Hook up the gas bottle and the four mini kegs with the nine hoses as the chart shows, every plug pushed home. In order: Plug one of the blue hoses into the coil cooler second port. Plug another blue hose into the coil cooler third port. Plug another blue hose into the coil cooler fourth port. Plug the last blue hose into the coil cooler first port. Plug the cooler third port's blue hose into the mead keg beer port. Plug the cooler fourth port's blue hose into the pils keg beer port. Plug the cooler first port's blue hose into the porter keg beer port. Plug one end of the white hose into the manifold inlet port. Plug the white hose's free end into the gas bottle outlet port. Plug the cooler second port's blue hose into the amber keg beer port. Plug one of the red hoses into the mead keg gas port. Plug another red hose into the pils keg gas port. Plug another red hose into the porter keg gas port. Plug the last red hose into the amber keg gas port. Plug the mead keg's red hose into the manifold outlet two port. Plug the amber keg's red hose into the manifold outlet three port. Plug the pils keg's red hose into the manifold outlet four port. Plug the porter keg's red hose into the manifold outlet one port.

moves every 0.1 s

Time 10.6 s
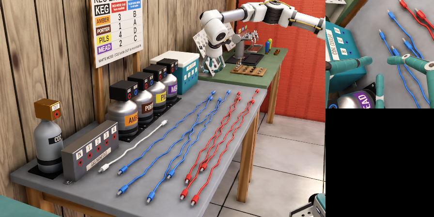C522 R559609660505575566498566425031t500478700i519511700m481511700e629538661

R503503507502506503500
R502501504
hold
hold
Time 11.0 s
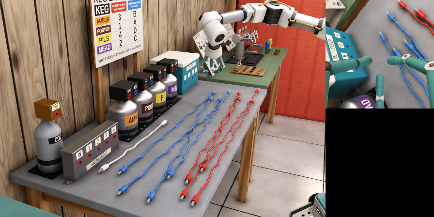C522 R559609661507574566494567426031t500478700i519511700m481511700e629539662

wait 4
R501498498
hold
hold
R501498498
hold
hold
R501500499e498508501
R501507499e497516504
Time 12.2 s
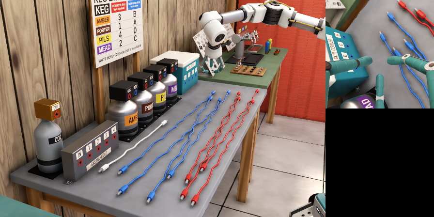C522 R559609661507574566493567426031t500478700i519511700m481511700e628539661

R501517499e495527507
R500526499e493535508
R500533500e491539508
R500531499e491539508
